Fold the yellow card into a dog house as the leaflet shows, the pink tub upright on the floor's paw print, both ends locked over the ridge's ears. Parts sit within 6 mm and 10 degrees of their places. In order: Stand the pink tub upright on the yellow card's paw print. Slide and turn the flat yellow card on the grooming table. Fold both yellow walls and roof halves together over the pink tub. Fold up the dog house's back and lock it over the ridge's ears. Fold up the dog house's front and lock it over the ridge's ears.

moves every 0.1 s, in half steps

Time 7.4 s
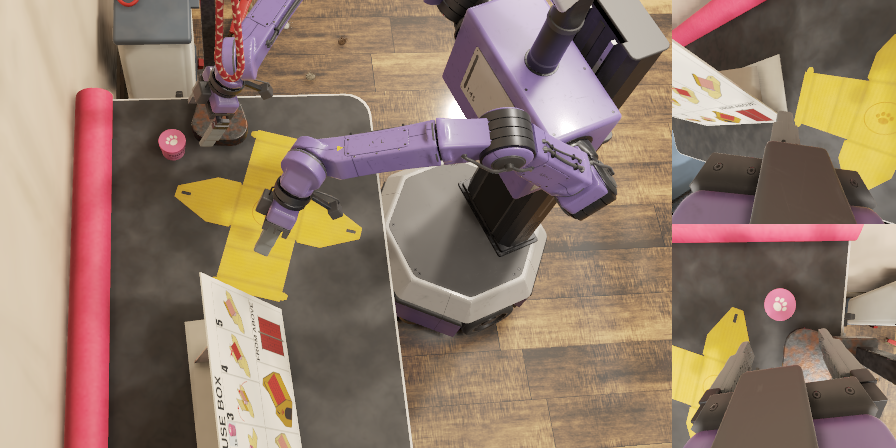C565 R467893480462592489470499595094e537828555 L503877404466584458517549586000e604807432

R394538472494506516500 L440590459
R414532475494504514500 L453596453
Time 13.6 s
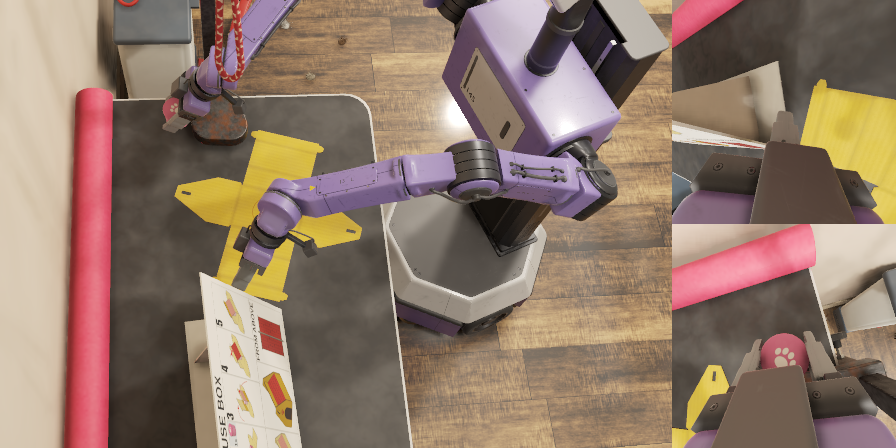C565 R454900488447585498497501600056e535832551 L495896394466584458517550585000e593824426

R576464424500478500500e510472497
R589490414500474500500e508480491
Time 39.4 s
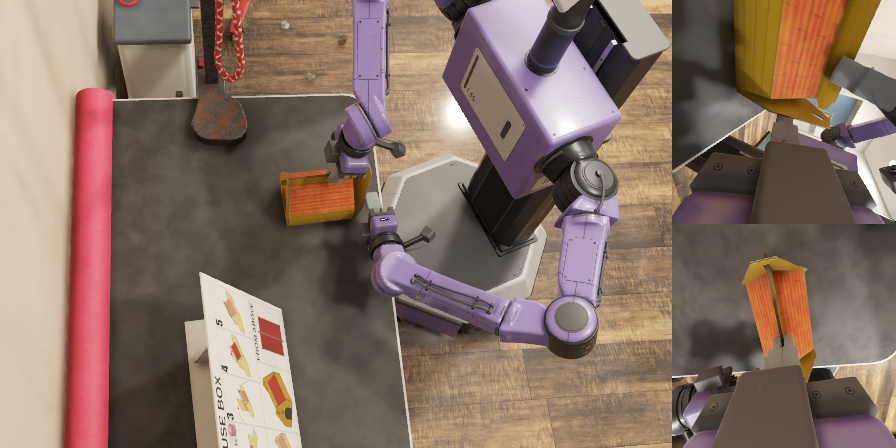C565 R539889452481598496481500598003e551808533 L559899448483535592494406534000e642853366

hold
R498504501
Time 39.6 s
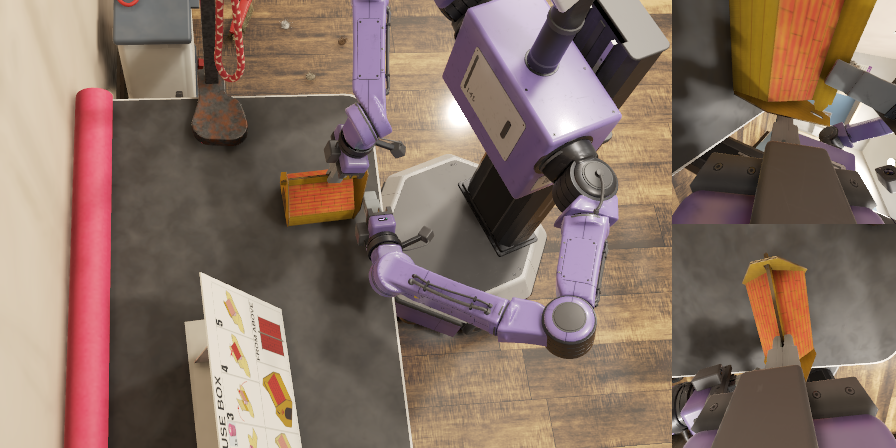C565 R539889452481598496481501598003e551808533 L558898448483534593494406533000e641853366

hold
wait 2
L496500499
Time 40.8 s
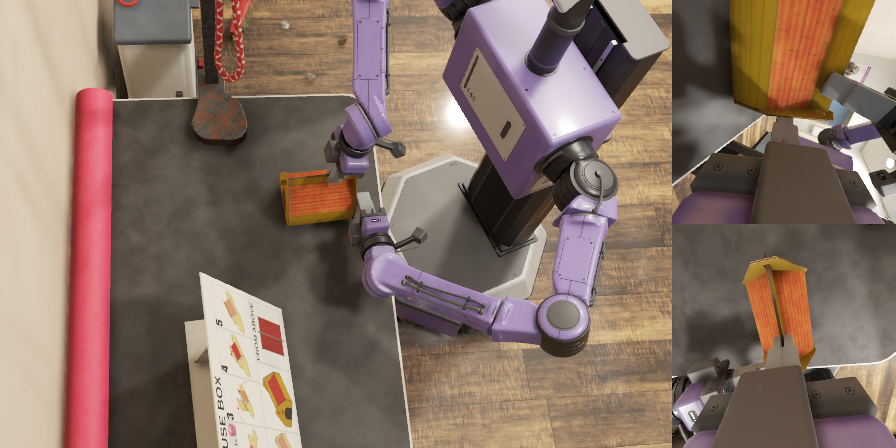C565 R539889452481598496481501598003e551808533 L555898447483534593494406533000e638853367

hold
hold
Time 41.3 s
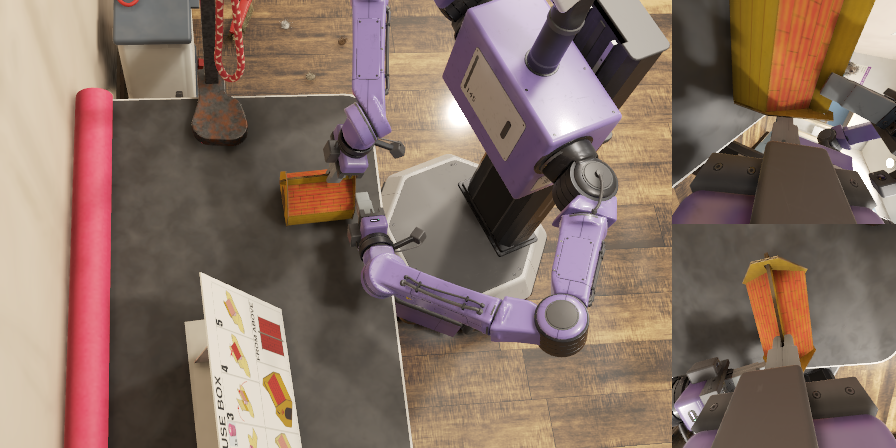C565 R539889452481598496482501598003e551807533 L554898447483534593494406533000e638853367

R500500500
L500500500
hold
R500500500500500500540 L502500499
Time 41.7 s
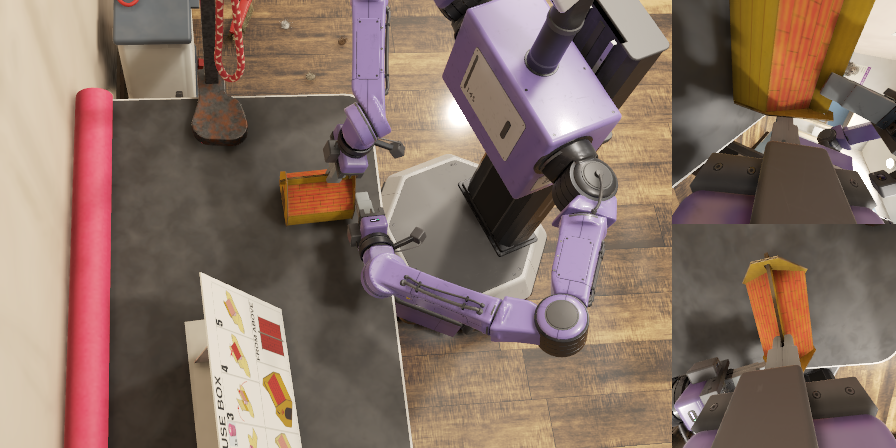C565 R539889452481598496482501598003e551807533 L554898447483534593494406533000e638853367

R500498500500500500540 L507498490
R500498500500500500540 L517494478
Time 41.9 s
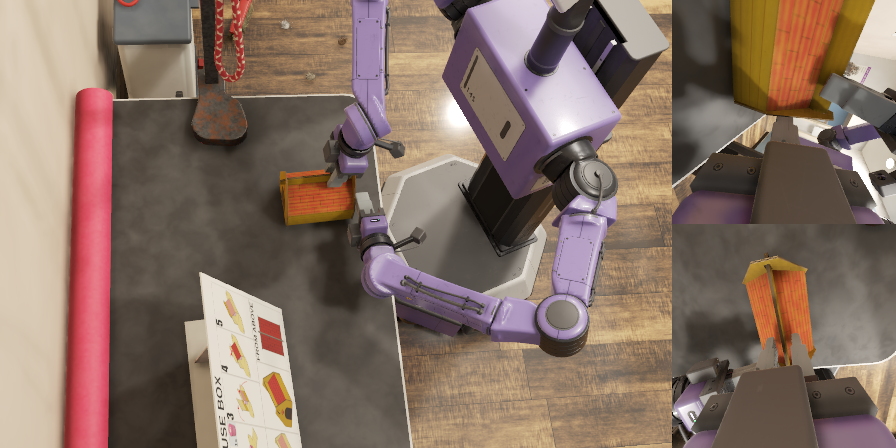C565 R539889452481598496482501598038e551807533 L554898447483534593494406533000e638853367

R500494500500500500540 L525488466
R500492500500500500540 L533484457
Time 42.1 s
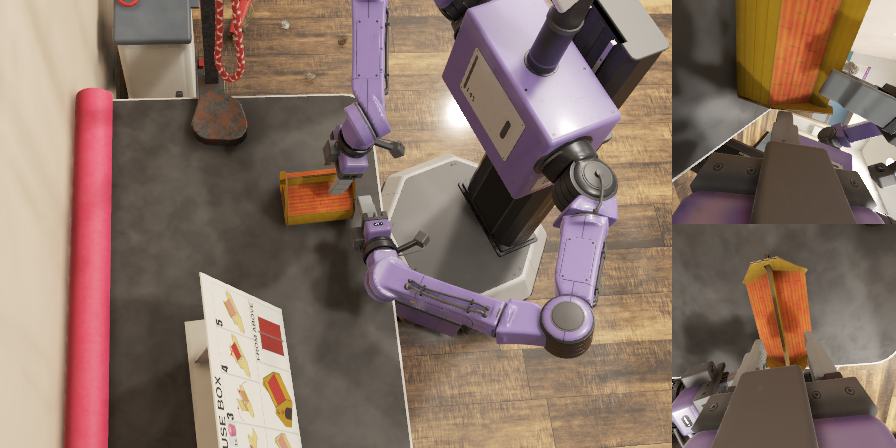C565 R539889452481598496482501598072e551807533 L556897444483534593494406533000e641853366

R500480500500500500523 L533476449
R501464502 L530468445500500500540
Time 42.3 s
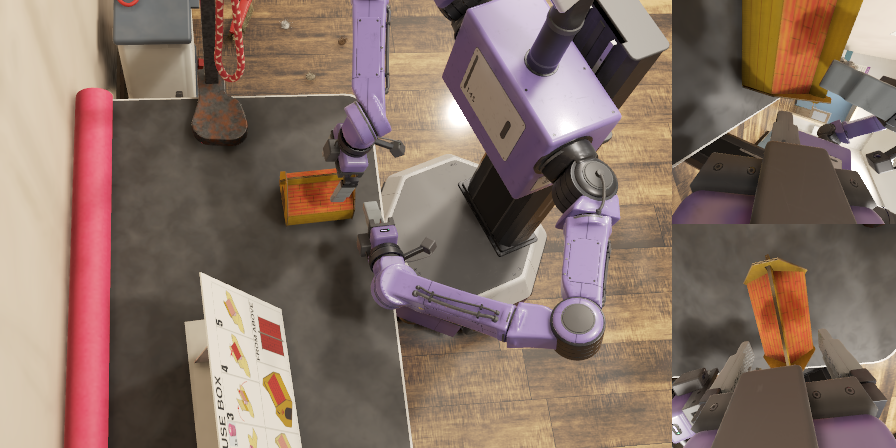C565 R539888452481598496482501598094e552807534 L559896440483534593494406533000e645852365

R502442506 L525462443500500500540
R503424510e515480525 L521456444500500500540
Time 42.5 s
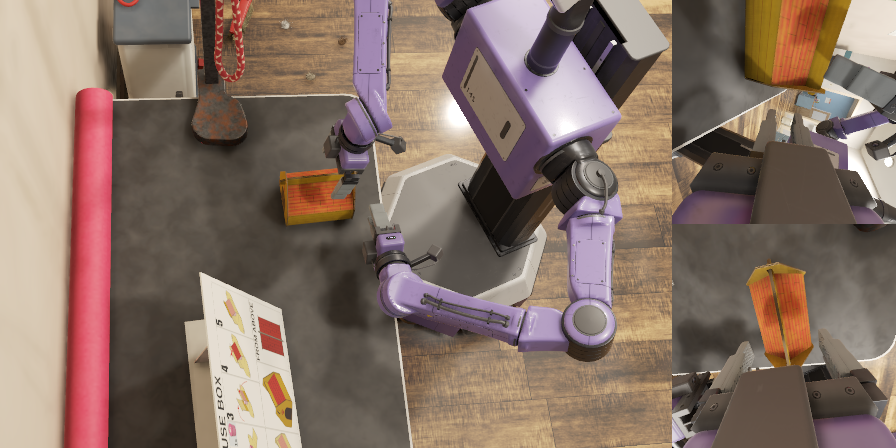C565 R539884452481598496482501598094e553805535 L561892435483534593494406533038e650852365

R504412522e517478537 L516456447500500500540
R506410534e517476545 L513458452500502500540
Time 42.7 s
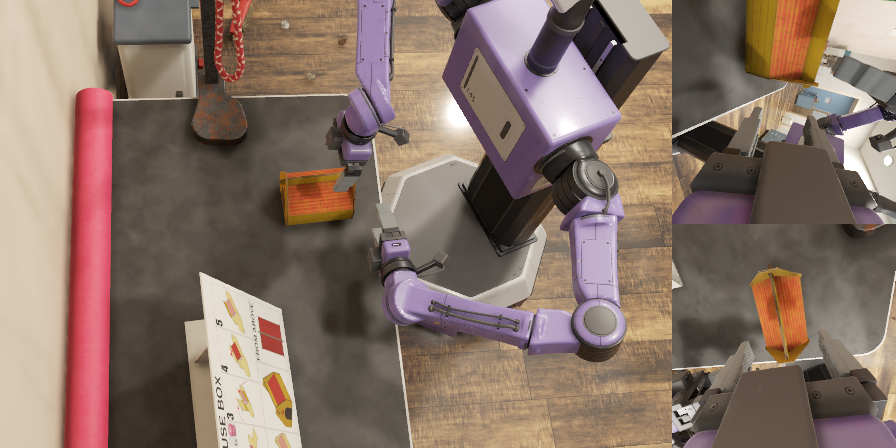C565 R539876453481598496482501598094e554804537 L563889430482534592494406533076e653851365

R505420538 L511464459500502500518
R504436536 L509472468
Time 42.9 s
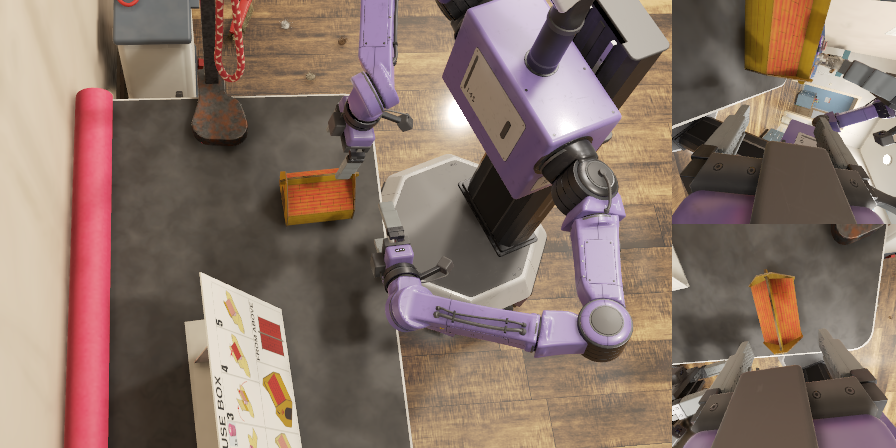C565 R540869456481598496482501598094e556801542 L564885427483534593494406533094e655850365

R503460524 L506482479
hold
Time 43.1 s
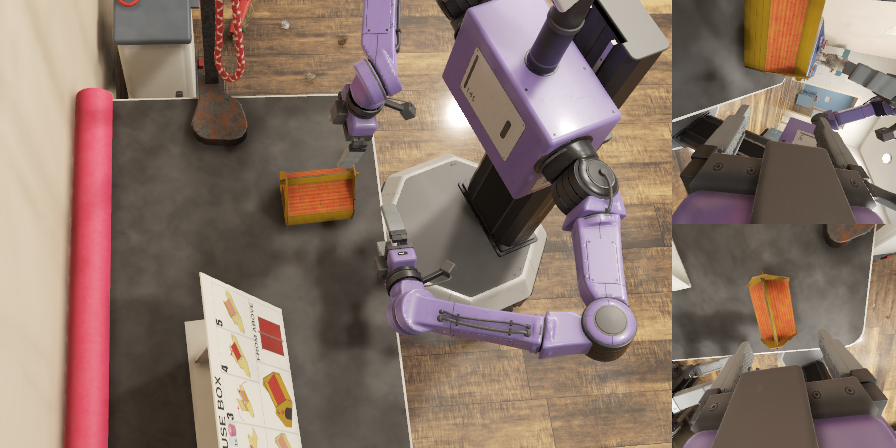C565 R540864459480598495482501598094e557800545 L565883424483534593494406533094e656850365

hold
R501500502
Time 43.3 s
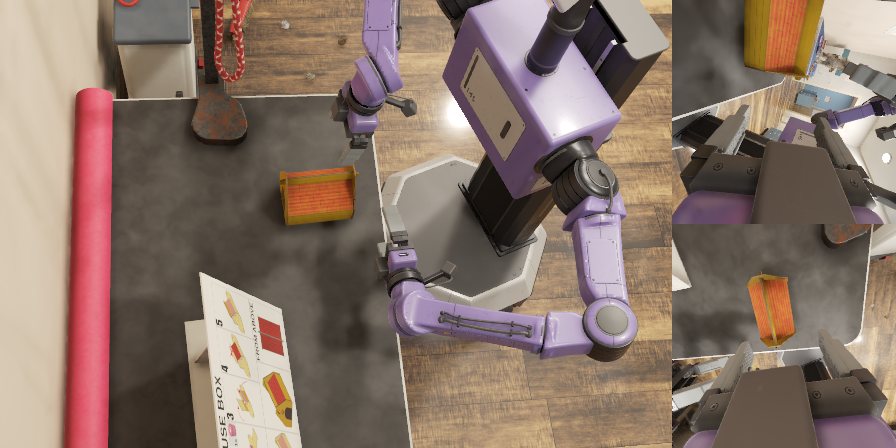C565 R540864459481598496482501598094e558800545 L565883424483534593494406533094e657850365

hold
hold
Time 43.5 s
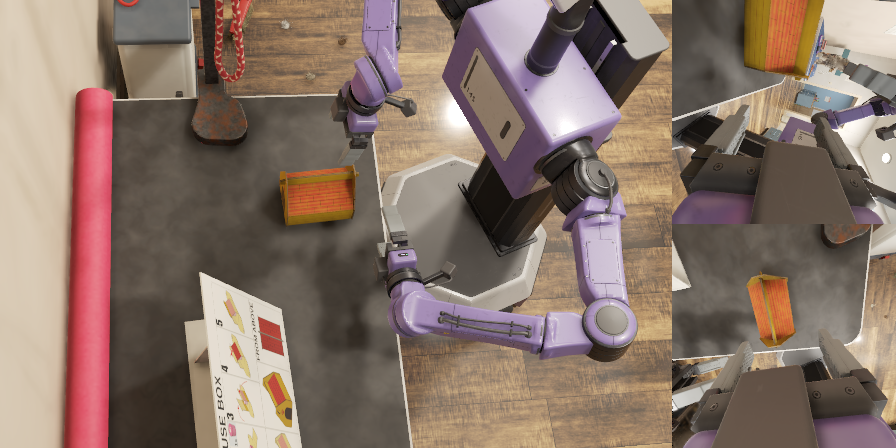C565 R540864459481598496482501598094e558800545 L565883424483534593494406533094e656850365

hold
hold
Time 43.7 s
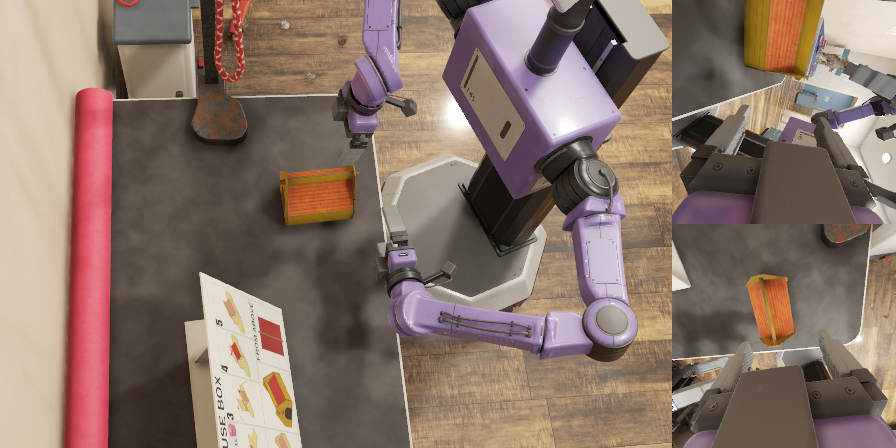C565 R540864460481598496482500598094e558800545 L565883424483534593494406533094e656850365

hold
hold
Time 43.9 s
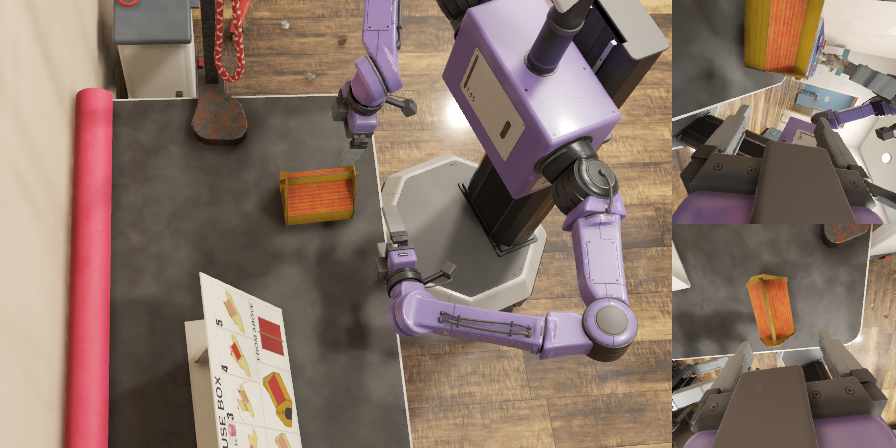C565 R540864460481598496482500598094e558800545 L565883424483534593494406533094e656850365

hold
hold
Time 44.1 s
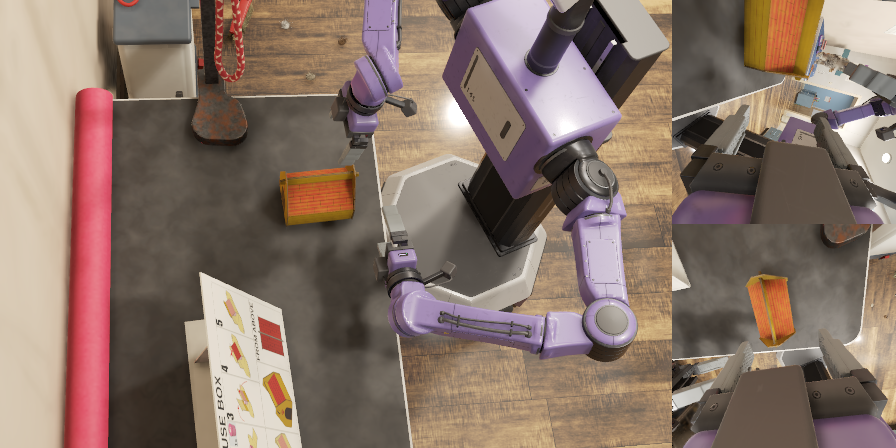C565 R540864460481598496482500598094e558800545 L565883424483534593494406533094e656850365

hold
hold
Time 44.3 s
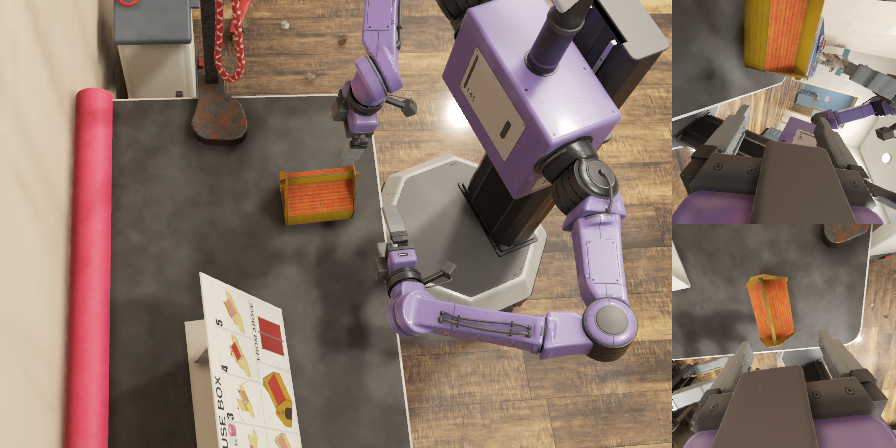C565 R540864460481598496482500598094e558800545 L565883424483534593494406533094e656850365

done
